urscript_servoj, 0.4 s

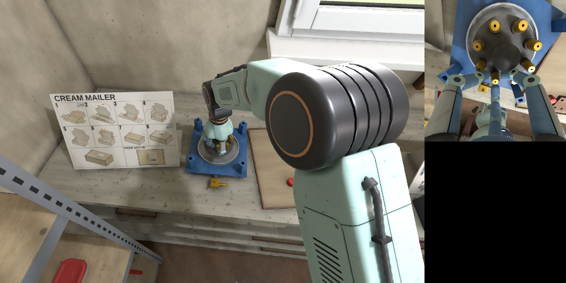R joints -38 41 85 -6 49 126, 446 356 941, 2 -1 -100, 11 -99 1, 24, tips 0 -20 146, 18 10 146, -18 10 146. Torso joints 302. Base. Camera 39 234 1545, 56 20 -81, 33 -94 0
servoj([-0.6704, 0.7075, 1.4856, -0.1076, 0.8590, 2.2010])
rq_move(211)
set_thumb([0.000, -0.020, 0.146])
set_index([0.018, 0.010, 0.146])
set_middle([-0.018, 0.010, 0.146])
set_torso([0.302])
set_base([0.000, 0.000, 0.0000])

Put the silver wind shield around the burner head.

servoj([-0.6713, 0.6937, 1.4833, -0.1063, 0.8749, 2.1997])
rq_move(209)
set_thumb([0.000, -0.021, 0.146])
